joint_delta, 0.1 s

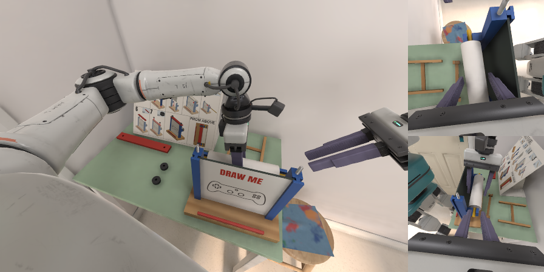R joints 89 41 -85 80 -48 80 -63, 474 -81 235, -26 66 -70, 96 24 -13, 28. L joints 82 36 -79 104 -85 87 -8, 421 75 155, -8 -24 -97, -96 -23 14, 74. Torso joints 332. Base. Camera 141 40 544, 62 35 -70, 49 -87 0

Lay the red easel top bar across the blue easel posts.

L502499501500502503501500 B500500500
